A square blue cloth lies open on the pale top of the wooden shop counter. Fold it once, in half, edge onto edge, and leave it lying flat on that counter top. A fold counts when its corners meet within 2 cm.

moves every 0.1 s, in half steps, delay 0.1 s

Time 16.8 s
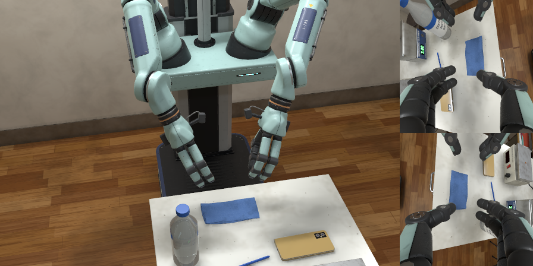C538 R495732497544586473513465407044t500466677i515532678m485533678e447629591 L532732501467587462487535593044t500534677i515468678m485467678e581640606

hold
hold
hold
hold
hold
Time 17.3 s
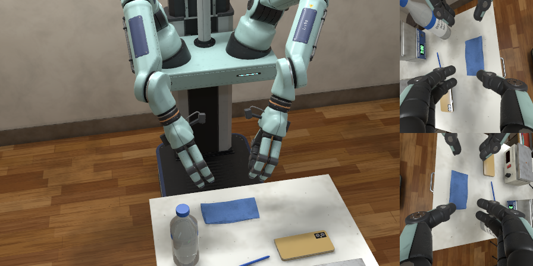C538 R495732497544586474513465407044t500466677i515532678m485533678e448629591 L532732501467587463487535593044t500534677i515468678m485467678e581640606

hold
hold
hold
hold
hold
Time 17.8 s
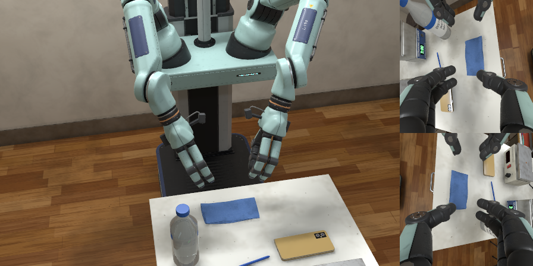C538 R495732497544586474513465407044t500466677i515532678m485533678e448629591 L532732501467587463487535593044t500534677i515468678m485467678e581640606

done
